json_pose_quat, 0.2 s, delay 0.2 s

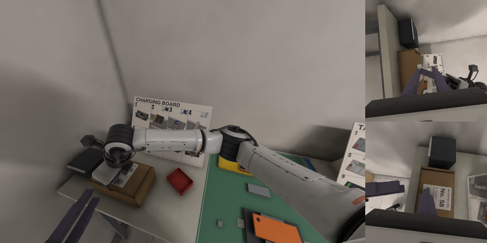R 470 139 944, 25 35 -90, 81 -59 0, 0. L 407 190 969, 94 -34 -5, 5 -1 100, 40. Base. Head -18 35. Camera 153 -27 1382, 78 -25 -57, -31 -95 0
{"right": {"position": [0.470, 0.139, 0.944], "rotation": [0.101, -0.869, -0.443, -0.196], "gripper": 0.000}, "left": {"position": [0.407, 0.190, 0.969], "rotation": [0.566, 0.592, 0.416, 0.395], "gripper": 0.040}, "base": [0.000, 0.000, 0.000], "head": [-0.312, 0.610]}

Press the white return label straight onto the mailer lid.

{"right": {"position": [0.459, 0.125, 0.984], "rotation": [0.103, -0.870, -0.442, -0.193], "gripper": 0.040}, "left": {"position": [0.408, 0.191, 0.969]}, "head": [-0.311, 0.610]}
